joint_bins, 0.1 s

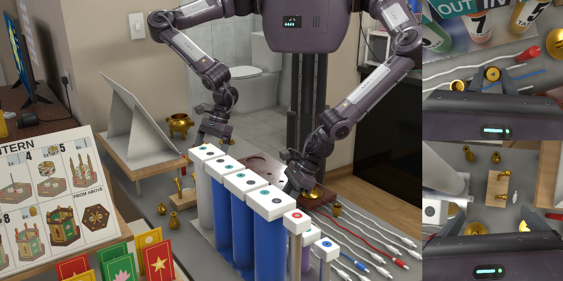R joints 71 54 -112 114 -56 -49 -7, 413 -258 151, 37 -21 -91, -50 -87 0, 110. L joints 67 23 -122 77 -16 -9 -100, 490 10 58, 24 -43 -87, -87 -50 0, 31. Torso joints 879. Base. Camera 1552 199 733, -86 -33 -39, -34 94 -5

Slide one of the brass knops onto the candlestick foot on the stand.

128 128 128 128 128 128 128 255 139 138 129 146 120 127 128 0 128 128 128 128
